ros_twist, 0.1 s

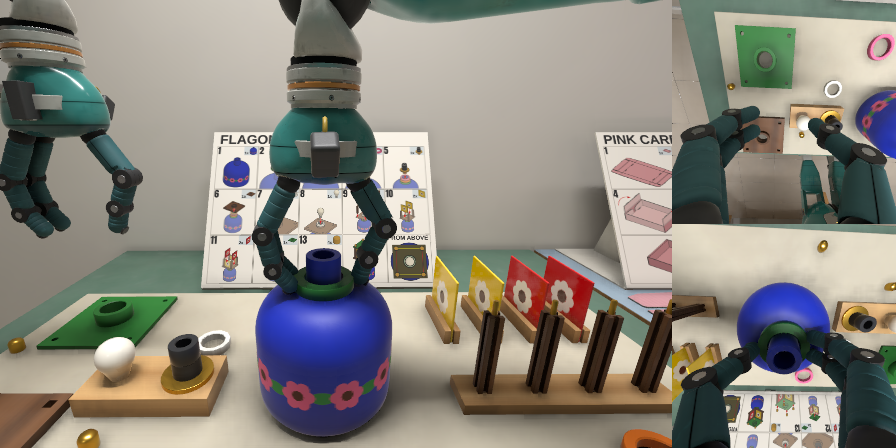R 482 12 146, 1 1 -100, -10 100 1, 50, tips 0 -35 145, 12 32 146, -12 32 146. L 532 271 183, 0 0 -100, 0 -100 0, 53, tips 0 36 146, 12 -35 146, -12 -35 146. Base. Head 0 17. Camera 199 0 280, 96 0 -30, 0 -100 0

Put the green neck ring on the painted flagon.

right_twist: {linear: {x: 0.001, y: 0.000, z: 0.012}, angular: {x: 0.00, y: 0.00, z: 0.00}}
right_gripper: {position: 0.036}
right_thumb: {thumb_x: 0.000, thumb_y: -0.054, thumb_z: 0.021}
right_index: {index_x: 0.000, index_y: 0.043, index_z: 0.013}
right_middle: {middle_x: 0.000, middle_y: 0.042, middle_z: 0.012}
left_twist: {linear: {x: 0.000, y: 0.000, z: 0.000}, angular: {x: 0.00, y: 0.00, z: 0.00}}
left_gripper: {position: 0.054}
left_thumb: {thumb_x: 0.000, thumb_y: 0.000, thumb_z: 0.000}
left_index: {index_x: 0.000, index_y: 0.000, index_z: 0.000}
left_middle: {middle_x: 0.000, middle_y: 0.000, middle_z: 0.000}
cmd_vel: {linear: {x: 0.000, y: 0.000}, angular: {z: 0.00}}
head: {pan: 0.00, tilt: 0.00}
